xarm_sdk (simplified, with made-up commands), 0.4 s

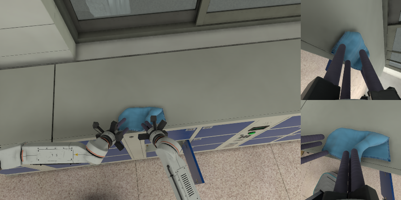R 652 -360 1055, 60 44 -67, 78 -50 37, 9. L 647 -248 1049, 68 -32 -66, 62 -23 75, 44. Camera 343 -408 2153, 37 3 -93, 6 -100 0
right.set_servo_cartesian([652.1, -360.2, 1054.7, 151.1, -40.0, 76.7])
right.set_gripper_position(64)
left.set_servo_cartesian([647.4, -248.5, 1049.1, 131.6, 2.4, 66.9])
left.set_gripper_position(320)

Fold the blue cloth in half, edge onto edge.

right.set_servo_cartesian([651.9, -360.1, 1054.7, 151.1, -40.0, 76.7])
right.set_gripper_position(29)
left.set_servo_cartesian([649.0, -248.6, 1049.1, 132.3, 0.1, 64.9])
